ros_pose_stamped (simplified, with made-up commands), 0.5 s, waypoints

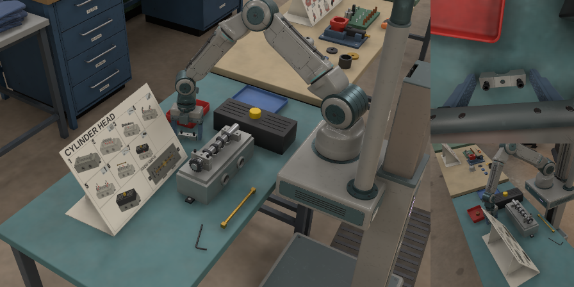R 605 89 18, 0 0 -100, -94 -33 -1, 84. Camera -289 1296 1144, 43 -66 -61, -84 -54 0
pose: {position: {x: 0.6053, y: 0.0894, z: 0.0180}, orientation: {x: -0.815, y: 0.579, z: -0.001, w: 0.003}}
gripper: {position: 0.0844}

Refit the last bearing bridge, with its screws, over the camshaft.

pose: {position: {x: 0.6053, y: 0.0894, z: 0.0182}, orientation: {x: -0.815, y: 0.580, z: -0.001, w: 0.002}}
gripper: {position: 0.0574}
